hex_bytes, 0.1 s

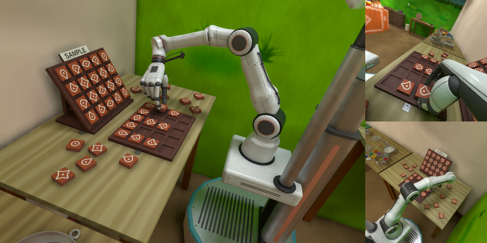R -25 549 970, 24 96 -16, -32 -8 -94, 26, tips 21 35 177, 21 99 178, 9 64 89, -14 60 79, -31 59 72. Base. Camera 602, 8 55 83, 99 -14 0

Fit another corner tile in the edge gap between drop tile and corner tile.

8027FE81680F7FA813ECF800800800800800800800800800800800800800800800800800800
